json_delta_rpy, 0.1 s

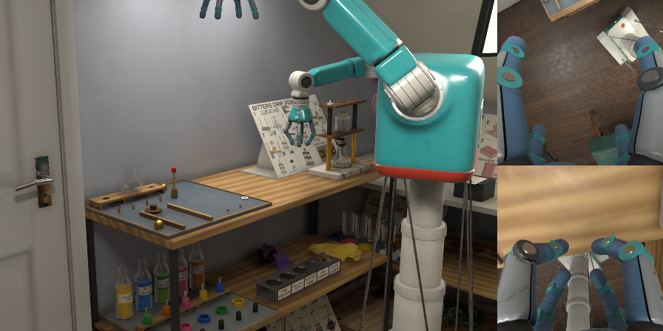R 463 -338 1025, 0 1 -100, -98 -18 0, 36, tips 0 -25 123, 25 0 123, 0 25 123, -25 0 123. L 497 239 1469, 0 0 -100, 0 -100 0, 126, tips 0 73 123, 73 0 123, 0 -73 123, -73 0 123. Base. Camera -151 1845 1493, 34 -91 -24, -94 -35 0

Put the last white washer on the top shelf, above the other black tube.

{"right": {"position": {"x": 0.6, "y": -0.1, "z": -0.4}}, "left": {"position": {"x": 1.0, "y": 0.6, "z": 0.0}}, "base": {"forward": 15.1, "left": -0.9, "turn_left": 1.6}}
